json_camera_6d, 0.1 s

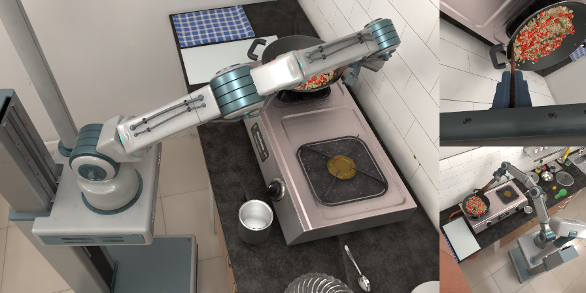R 366 -232 1118, 4 3 100, -91 -41 6, 4. Base. Camera 1100, -1 -61 -79
{"arm": {"position": [0.366, -0.232, 1.118], "rotation": [-0.412, 0.911, -0.013, -0.910, -0.410, 0.055], "gripper": 0.004}, "base": [0.000, 0.000, 0.000]}

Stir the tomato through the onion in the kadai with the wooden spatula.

{"arm": {"position": [0.352, -0.228, 1.133], "rotation": [-0.411, 0.912, -0.011, -0.910, -0.409, 0.065], "gripper": 0.000}, "base": [0.000, 0.000, 0.000]}
